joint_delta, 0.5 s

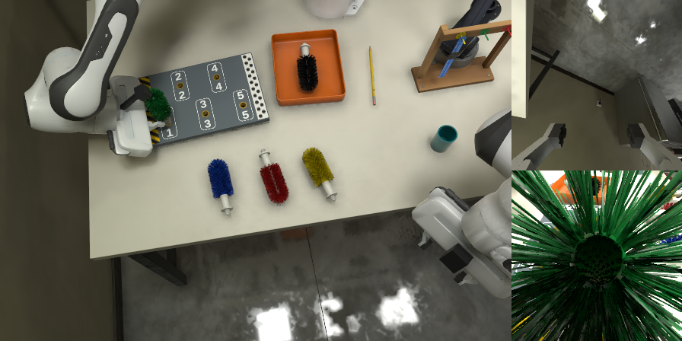R joints -26 69 25 57 -1 109 28, 641 -410 62, -71 45 -54, 53 85 0, 17. L joints 50 0 -36 158 6 -3 2, 516 263 170, 40 -9 -91, 9 99 -5, 70. Camera 826 150 1013, -23 -29 -93, -68 73 -6

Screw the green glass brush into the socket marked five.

R563551488384432591422494 L500499500501500500500500
